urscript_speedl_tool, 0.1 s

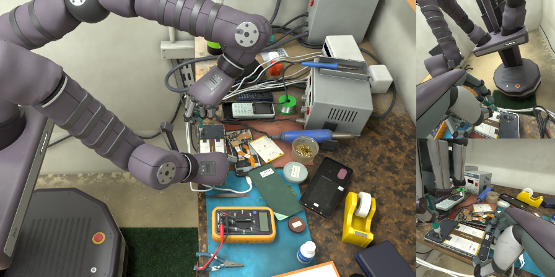R 13 753 522, 3 87 50, 100 -6 4, 39, tips 16 4 135, 15 82 135, 7 35 80, -9 32 70, -22 32 62. L -13 664 616, -9 99 5, 79 4 61, 3, tips 15 -33 139, 24 -49 140, 7 -54 141, -9 -29 61, -22 -33 54. Camera 1549, 1 78 63, 100 -1 0

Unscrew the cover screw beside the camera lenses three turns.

speedl(in_tool([0.000, 0.000, 0.000, 0.00, 0.00, 0.00]), a=5) # right
rq_move(203) # right
set_thumb([0.000, 0.000, 0.000]) # right
set_index([0.000, 0.000, 0.000]) # right
set_middle([0.000, 0.000, 0.000]) # right
set_ring([0.000, 0.000, 0.000]) # right
set_little([0.000, 0.000, 0.000]) # right
speedl(in_tool([-0.001, 0.002, 0.012, 0.00, 0.00, 0.00]), a=5) # left
rq_move(255) # left
set_thumb([0.000, 0.000, 0.000]) # left
set_index([0.000, 0.000, 0.000]) # left
set_middle([0.000, 0.000, 0.000]) # left
set_ring([0.000, 0.000, 0.000]) # left
set_little([0.000, 0.000, 0.000]) # left
